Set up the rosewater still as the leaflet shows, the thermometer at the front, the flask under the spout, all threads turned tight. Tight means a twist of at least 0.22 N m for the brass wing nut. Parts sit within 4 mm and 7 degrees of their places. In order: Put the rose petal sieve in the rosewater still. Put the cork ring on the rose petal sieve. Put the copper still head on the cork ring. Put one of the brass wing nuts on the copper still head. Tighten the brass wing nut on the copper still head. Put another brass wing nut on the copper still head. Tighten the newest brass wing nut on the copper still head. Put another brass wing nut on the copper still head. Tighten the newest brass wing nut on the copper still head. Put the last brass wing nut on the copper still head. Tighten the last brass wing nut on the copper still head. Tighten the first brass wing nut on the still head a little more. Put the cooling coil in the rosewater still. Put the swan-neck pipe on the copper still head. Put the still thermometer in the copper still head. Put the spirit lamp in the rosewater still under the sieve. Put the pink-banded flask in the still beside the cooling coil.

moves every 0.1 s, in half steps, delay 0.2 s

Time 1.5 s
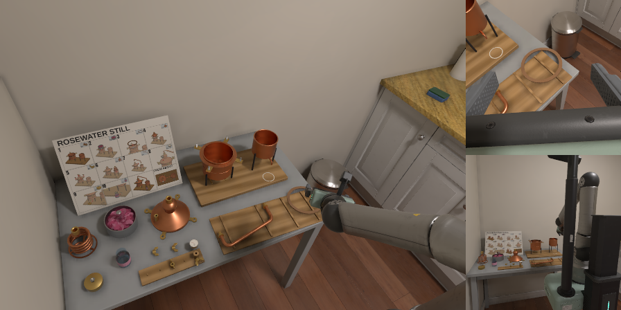C544 R588684402523558578596501471110e611594295

hold
R500496500
R500484500e500484500
R500470500e499466502
R500458500e500458500
R500450500e503460492
R500450500e503462492
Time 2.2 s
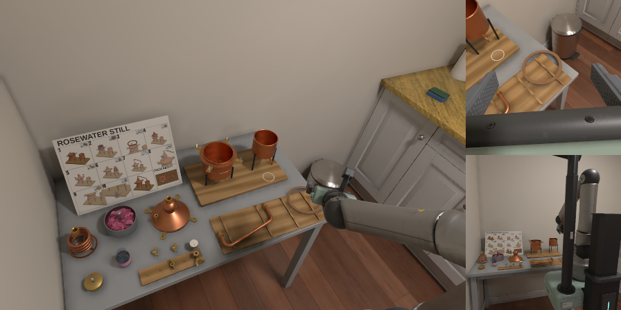C544 R588679402523558578596501471110e611591294

R500458500e501462498
R500462500e499460502
R500462500e499460502
R500462500e500460500
R500462500e500460500
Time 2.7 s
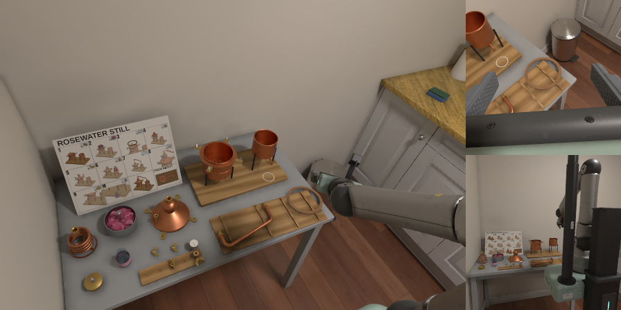C544 R588666402523558578596501471110e611580293

R500462500e499460502
R500470500e497460508
R500482500e497470510
hold
R500500500
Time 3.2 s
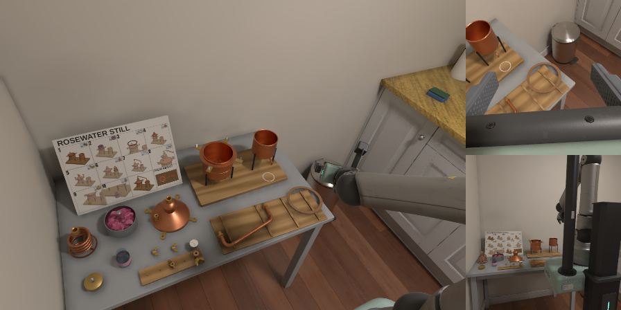C544 R588657402523558578596501471110e611569294

hold
hold
B501500500
B508500500
B522500500
B536501500
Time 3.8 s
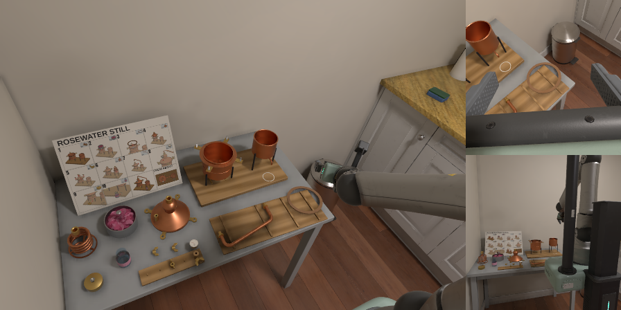C544 R588657402523558578596501471110e611567295

B548501500
B554500500
B556501500
B553501500
B545500500
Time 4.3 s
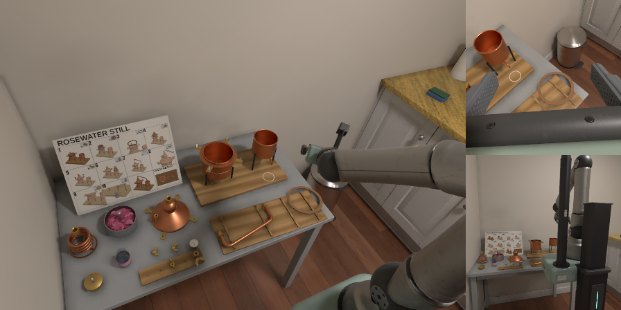C544 R580657421523558578596501471110e602567314

B533501500
B519501500
hold
hold
hold
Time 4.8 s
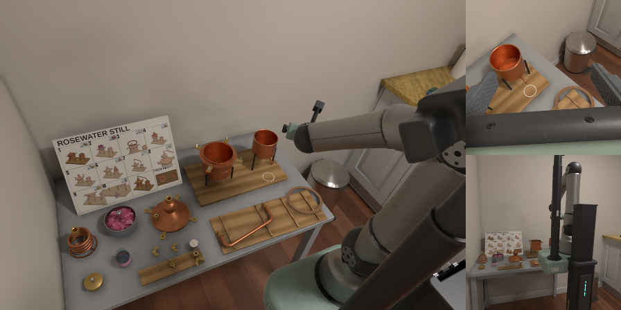C544 R570657441523558578596501471110e593567334

hold
hold
hold
hold
hold
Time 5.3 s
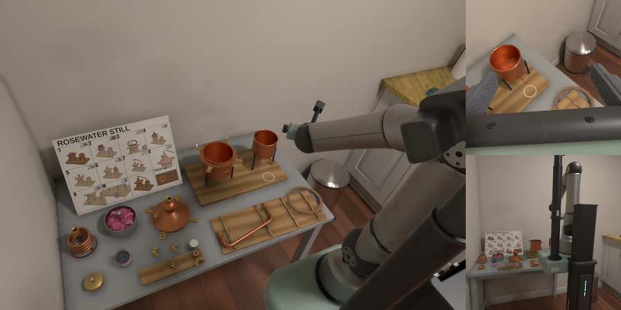C544 R570657441523558578596501471110e593567333

hold
R469500492496490499460
R432502485491480499460
R405514478490476497460
R390532474490474497476
R383538474490472497500
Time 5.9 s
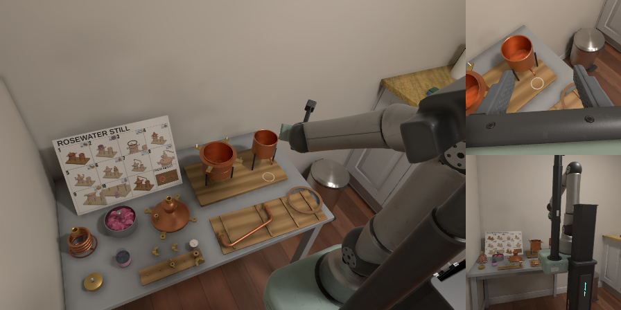C544 R560657439516561578598499481070e593567333

R383542474490472497500
R384544472490474500500
R384544472492474501500
R386544473493474500500
R387546475496476499500
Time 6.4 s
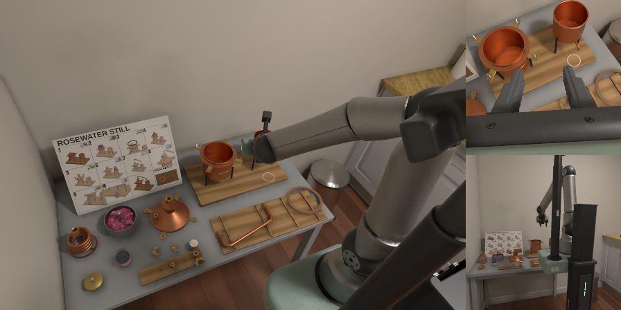C544 R528668431498568573600496506045e585567347

R387548475496476499500
R386548473494474501500
R386548473496474502500
R387550475497474500500
R389550476497474500500
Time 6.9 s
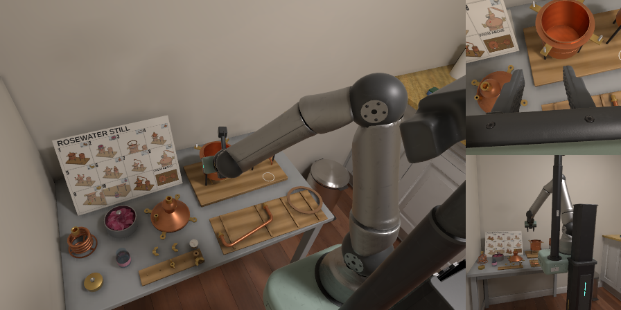C544 R496682424482572567595496530045e569573366

R389550476496476502500
R389550476498476503500
R389552476499474502500
R389554479499474502500e434564536
R391554480500474503500e436568533
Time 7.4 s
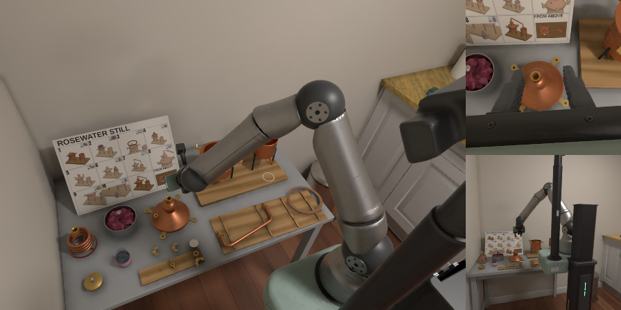C544 R465696417466573559586498551045e549586378

R391556480502474504500
R391558480502474504500
R395560485502474504500
R401562490501474506500
R424556496502480504500
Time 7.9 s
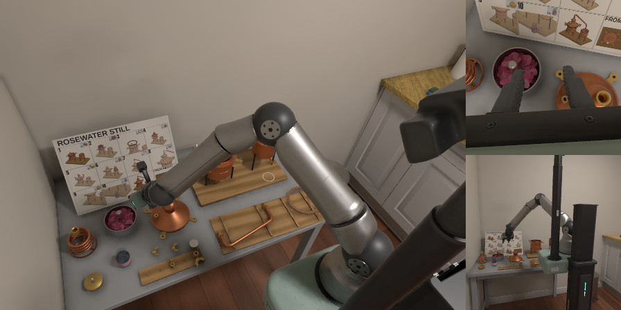C544 R434712411452573549571499571045e530606385

R449544502500486503500
R475522504
R493506502
hold
hold
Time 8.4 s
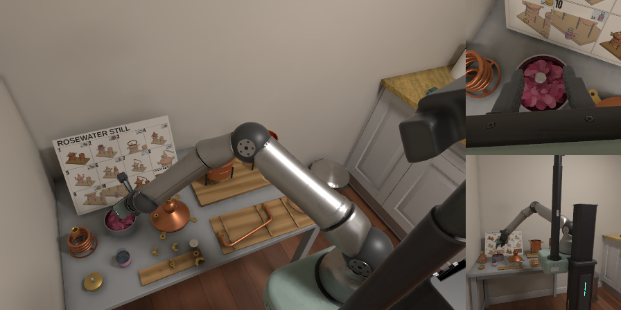C544 R419724410444571542561500579045e519622387

R496522502
R490546500502498501500e482542507
R484556501e480552507
R486550505e482548504
R488542506e484540501
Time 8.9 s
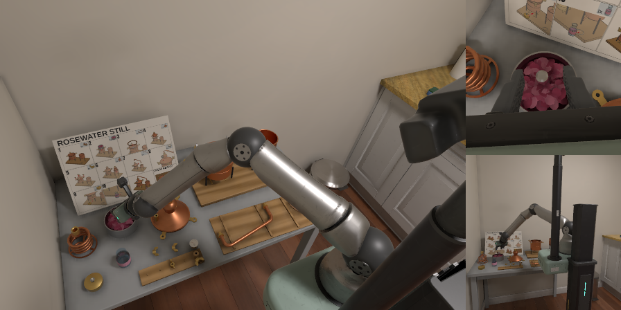C544 R417731409444571542560500580045e518627388

R487536508e487536501
R492520504e494520501
Re499506502
R500498500
hold
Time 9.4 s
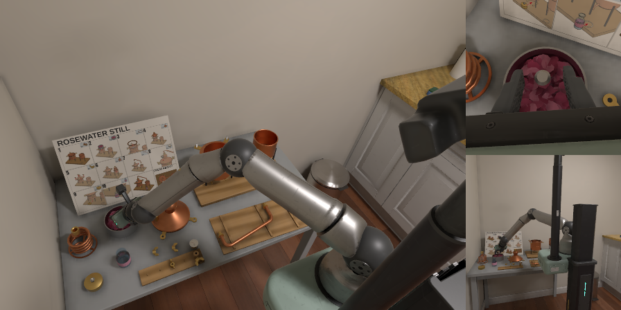C544 R414740411443571542560500580045e514637388

R500500500500500500460
R500500500500500500460
R500500500500500500462
hold
R500496500
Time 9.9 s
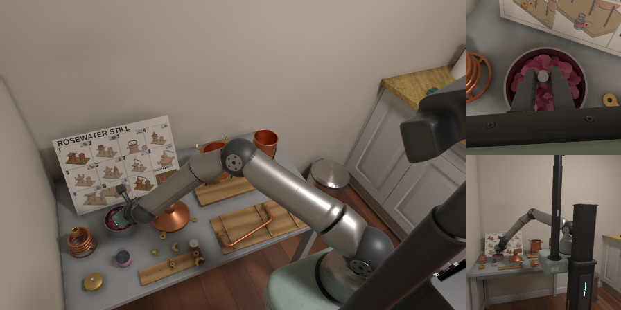C544 R414740411443571543560500580017e514637388

R500478500
R502456501
R506440505500502500500
R515430511500506500500
R537420527500512500500
R560416546500516500500e551424512
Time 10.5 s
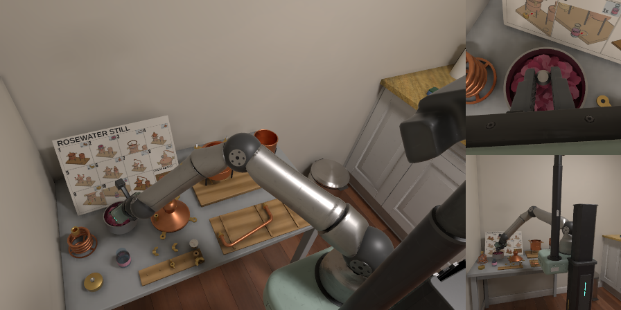C544 R415729412444571543561500579017e517627387

R576420558500518500500e558424515
R582428560500520500500e559428511
R586434563501522498500e561434508
R590440566501522498500
R592446567500520500500
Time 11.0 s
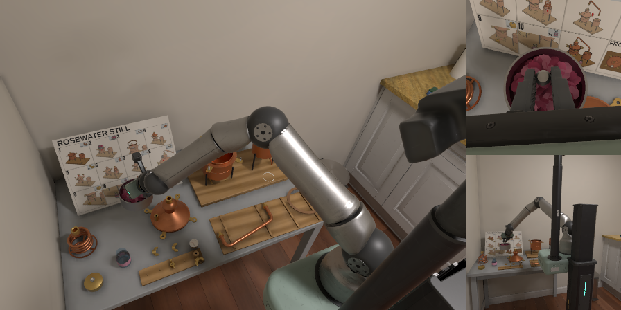C544 R431710423450571551572500570017e530610390

R594448568500520500500
R595452570500520500500
R595456570500522500500
R597460571500522500500
R598464569500522500500
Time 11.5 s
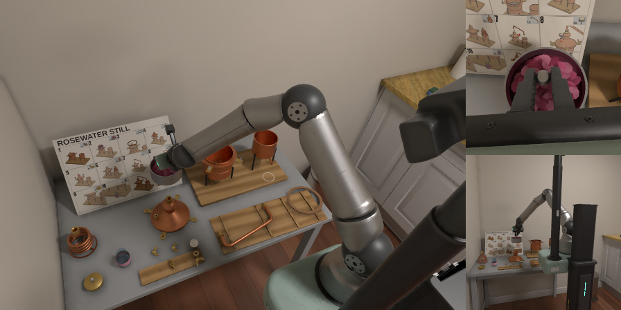C544 R457695442461571559584500555017e547595390

R600468570500522500500e550474502
R601474572500522500500
R600486573500524500500
R596502568500524500500
R572522550501520498500
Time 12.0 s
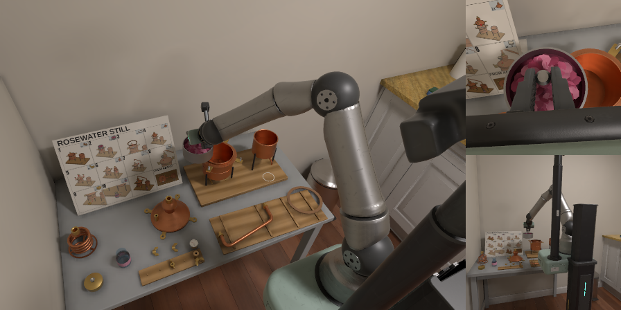C544 R488685464476571567594500533017e563586389

R543534529501512498500
R518526513500506500500
hold
hold
hold
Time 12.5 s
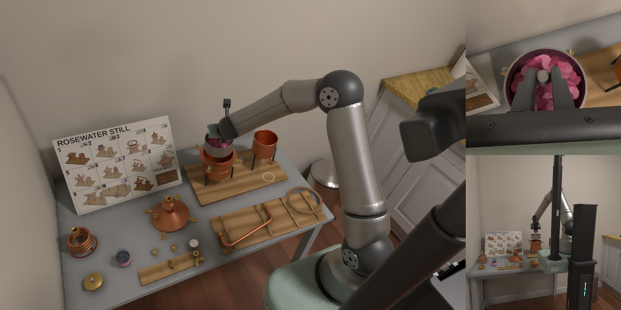C544 R502690473485571569598500521017e564588393

R498520499
R498544499
R498564499
R498574499
R498580499e483548544
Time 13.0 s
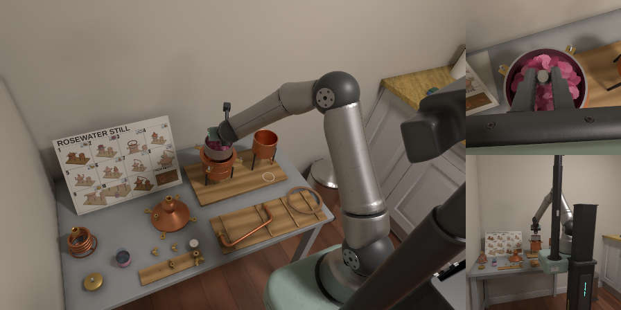C544 R501695473485571569598500521017e562590395

R500580500
R503566500
R501548498
R500534500
R500524500
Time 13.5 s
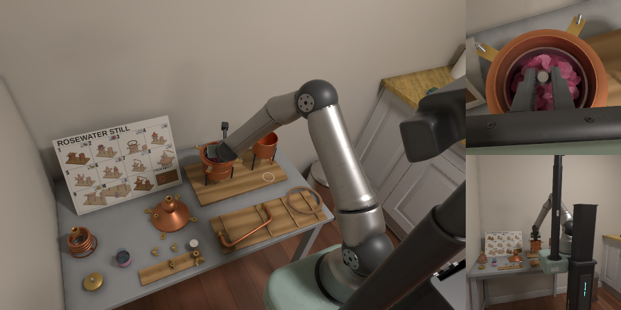C544 R501716473485571569598500521017e557602406

R501512498
hold
hold
hold
R500502500500500500513
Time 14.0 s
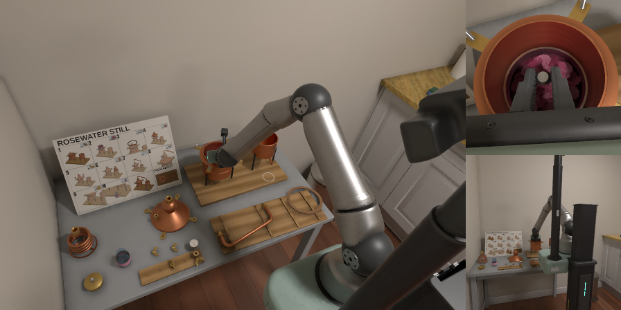C544 R501722473485571569598500521017e556606408

hold
hold
hold
R501490496
R502472487
R504458481
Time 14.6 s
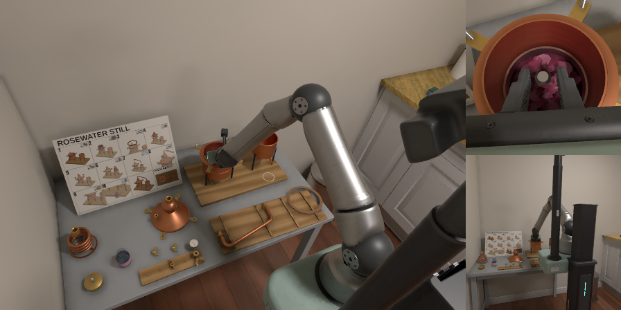C544 R501722473485571569598500521030e556606409

R506452482
R523444485497506500500
R556438484490518500500
R585452483487528501500
R604482479486530499500
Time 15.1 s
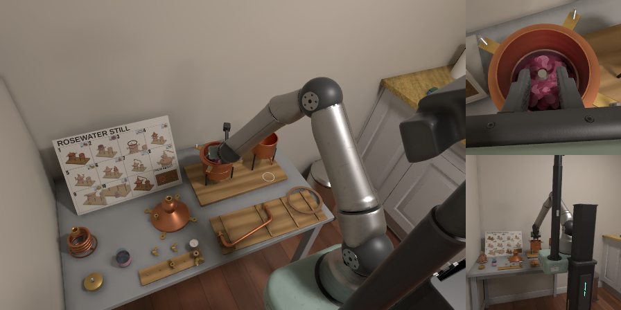C544 R504710469486571569598501519030e559596401

R614510477486532499500
R617526476487532501500
R613538478488530499500
R609548480490528497500e526506519
R606554481490528497500e524514528
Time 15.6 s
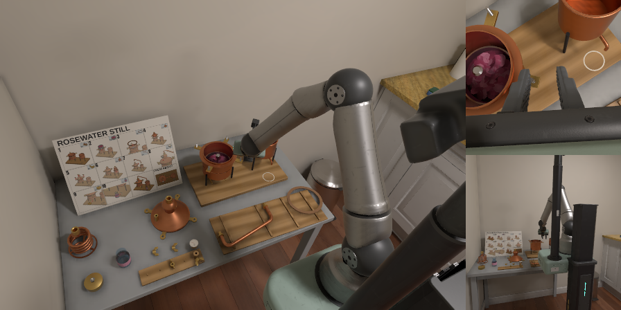C544 R532707463504579561600502491030e569586393

R603558481491528499500e518520533
R597564482492528497500e515528541
R593570484494526495500
R587578489495524496500
R578584492495524496500
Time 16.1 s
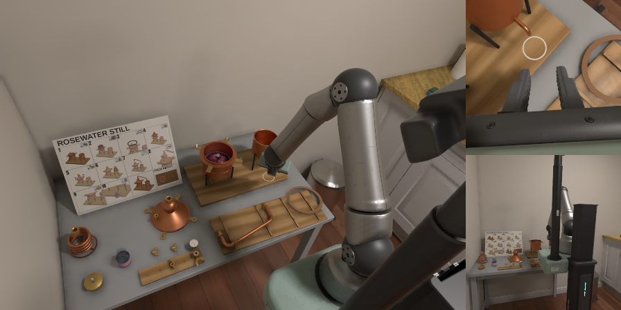C544 R561722458521584550593498464030e575590401

R560580499497520498500
R536566504498510499500
R518542503498504499500
R507518500
hold
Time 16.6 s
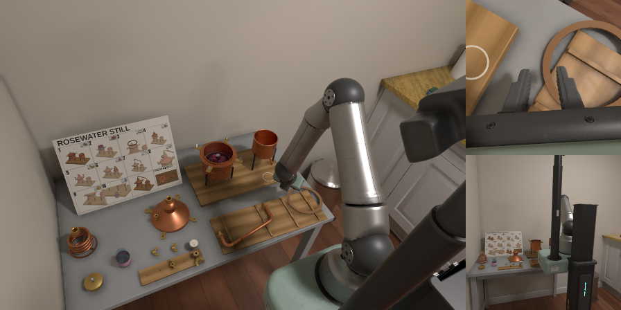C544 R580744456531585542585495448030e578606417

hold
hold
R502520507
R506540512
R508546513
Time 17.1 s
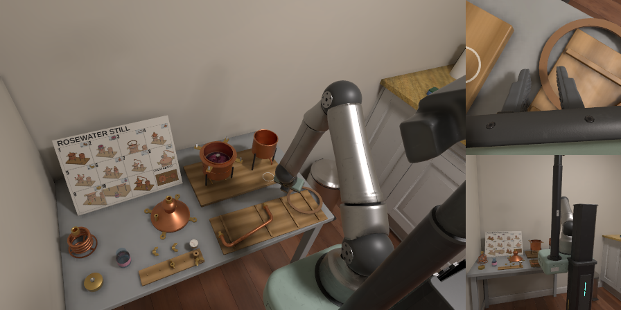C544 R581746457532585542585494447030e578608418

R506536512
R505520506
R502506501
hold
hold
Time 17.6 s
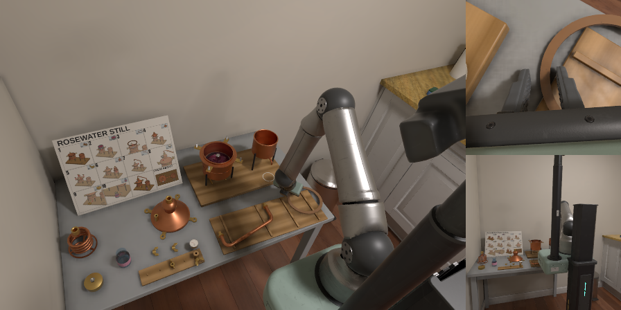C544 R583755460532585542585494447030e579617424

R500500500498500499470
hold
R500500500500500500500
hold
R500498500
R500480500
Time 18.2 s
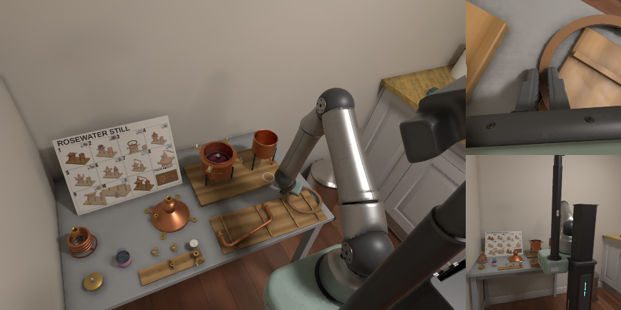C544 R583755459532585541585493447010e579617424

R497458500
R486438502500496500500
R470426503499488502500
R449420505500482503500
R431416506500478503500e490436443
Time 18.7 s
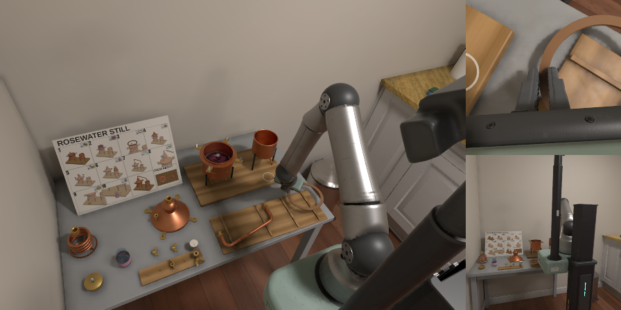C544 R581747460532585542585494448010e578609419

R415420507500476503500
R410426508499476504500
R404432509499474504500
R400436508502474504500
R398440507502474504500
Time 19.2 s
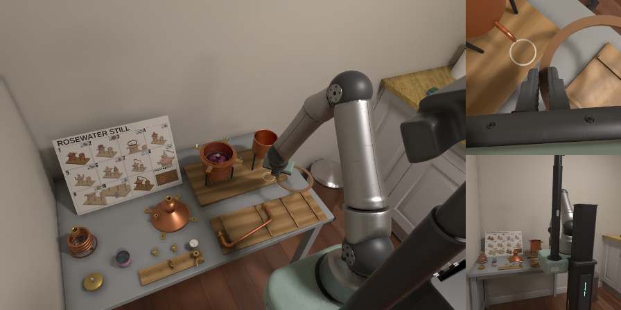C544 R559723462518586548595497470010e574590401

R395444508502472504500
R394446509502472504500
R392450508501472506500
R390456509501472506500
R389462510502472504500e492510511
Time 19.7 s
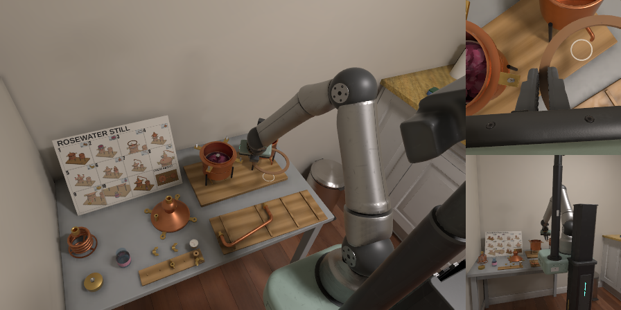C544 R533708463504586551600500493010e571587395

R387470509504470505500e487518518
R385480508504468505500e479524522
R385502508504466505500e469534529
R395526508505468506500e464544533
R430542504504478505500
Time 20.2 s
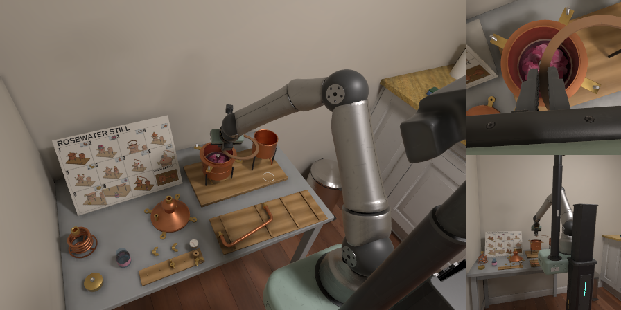C544 R501698466485584551598504521010e568590398

R467546501502488504500
R490530500
hold
R501502498
hold
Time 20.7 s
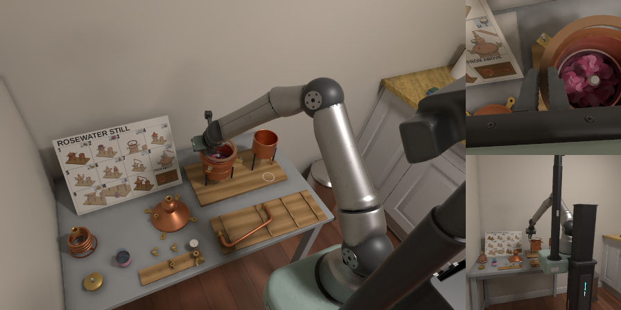C544 R485707467473582550592507538010e560599404

R502504501
R506512502
R508522503
R503522502
R502518501
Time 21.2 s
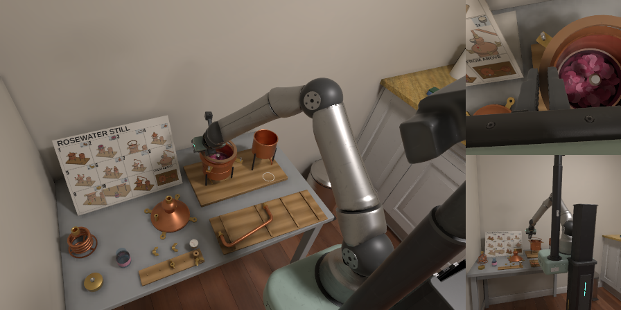C544 R485709467473582550592507538010e559600404

R500514500
R498512499
hold
hold
hold
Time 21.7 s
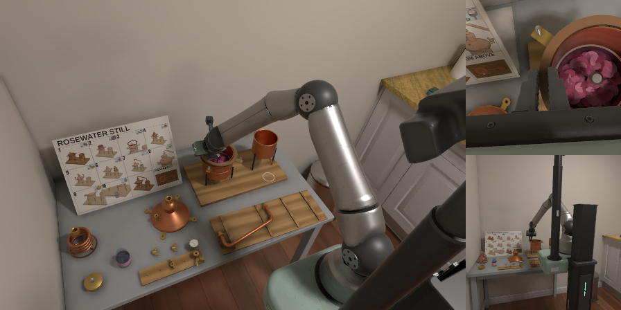C544 R486714467473582550592507538010e557602405

R500500500500500500540
R500500500500500500540
R500500500500500500538
hold
R501488498
R502468494
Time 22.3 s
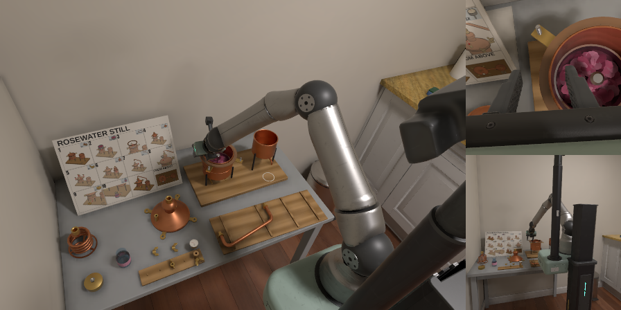C544 R486714467473582550592507538050e557602406

R495454484498510499500
R480456466495526496500
R463470446493542492500
R448488425494554491500
R439506411499560492500
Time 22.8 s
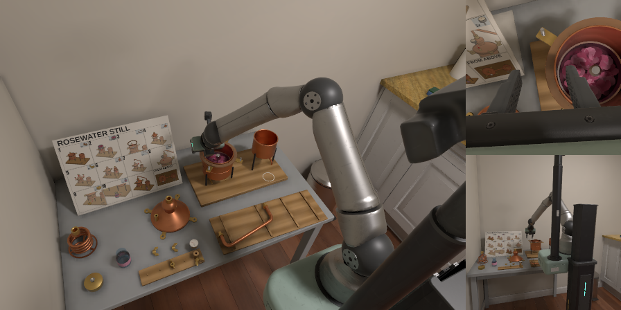C544 R484705463479584551595506529052e558598402

R437516407501562491500
R438524408504562491500
R440530409509562491500
R442540413511560491500
R449550421514560491500
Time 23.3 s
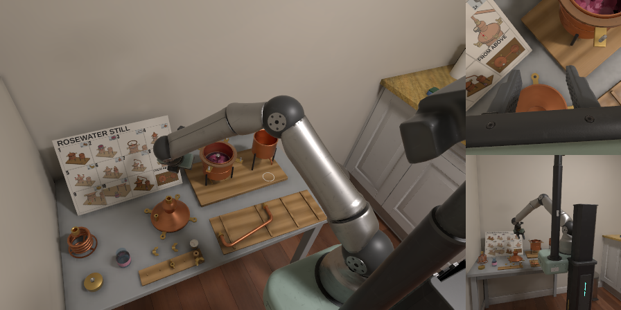C544 R466708437518584551595499468052e527612389

R465558440516552492500
R485560467515536493500
R499546487508520496500
R501522498504508498500
R500504500
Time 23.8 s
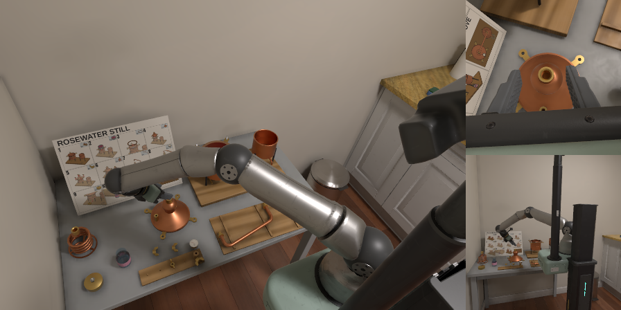C544 R456721421546576546571499430052e509636379

hold
hold
R507518508499498502500e504504515
R512536514
R513542517
